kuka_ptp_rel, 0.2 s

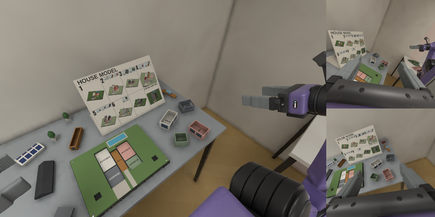R joints 153 147 108 142 55 130 -44, 226 -481 1164, 87 -3 -50, -8 -99 -9, 94. L joints 139 97 49 143 -17 -31 139, 386 115 1158, 32 -95 -7, -92 -32 22, 94. Torso joints 729. Base. Head -37 44. Camera 117 -48 1448, 57 -43 -70, -60 -80 0

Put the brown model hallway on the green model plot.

R: PTP_REL {A1 -0.01, A2 0.02, A3 0.11, A4 0.00, A5 0.05, A6 0.06, A7 -0.05}
L: PTP_REL {A1 0.00, A2 -0.08, A3 -0.02, A4 0.12, A5 -0.06, A6 0.23, A7 -0.05}
SET_base({forward 50.8, left -1.3, turn_left -3.06})
